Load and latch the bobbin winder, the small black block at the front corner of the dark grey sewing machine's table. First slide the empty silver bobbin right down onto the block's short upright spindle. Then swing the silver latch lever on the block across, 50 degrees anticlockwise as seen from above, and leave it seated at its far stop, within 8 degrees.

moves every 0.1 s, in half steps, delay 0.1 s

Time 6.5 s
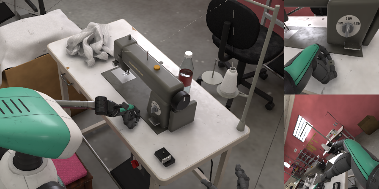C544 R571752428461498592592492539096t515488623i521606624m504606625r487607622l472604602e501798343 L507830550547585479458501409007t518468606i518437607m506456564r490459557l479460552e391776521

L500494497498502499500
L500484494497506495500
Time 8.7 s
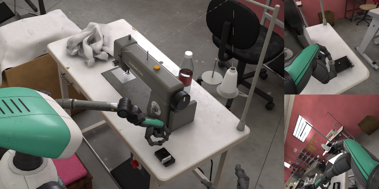C544 R571752428461498592592492539096t515488623i521606624m504606625r487607622l472604602e501798343 L533817509526585455413501450006t518467606i519437607m506455563r490457556l478458551e413776521

L519514474
L510516485
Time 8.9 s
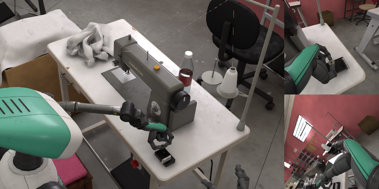C544 R572752428461498592592492539096t515488623i521606624m504606625r487607622l472604602e501798343 L535819506526585455413500450006t518467606i519437607m506455563r490457556l478458551e416777520

L502516494
L498510499
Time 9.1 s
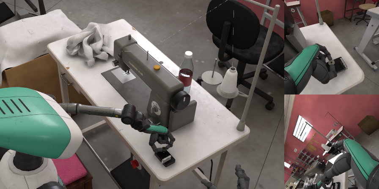C544 R572752428461498592592492539096t515488623i521606624m504606625r487607622l472604602e501798343 L535820505526585455413500450006t518467606i519437607m506455563r490457556l478458551e416777519

hold
L500500500
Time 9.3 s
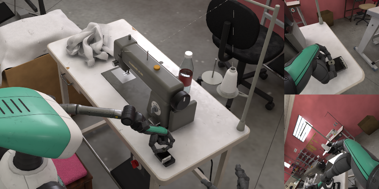C544 R572752428461498592592492539096t515488623i521606624m504606625r487607622l472604602e501798343 L535821505526585455413501450006t518467606i519438607m506455563r490457556l478458551e416778519

hold
hold
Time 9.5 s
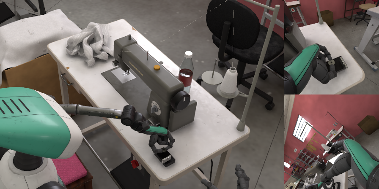C544 R572752428461498592592492539096t515488623i521606624m504606625r487607622l472604602e501798343 L535821505526585455413501450006t518467606i519438607m506455563r490457556l478458551e416778519

L500502500
L500506500
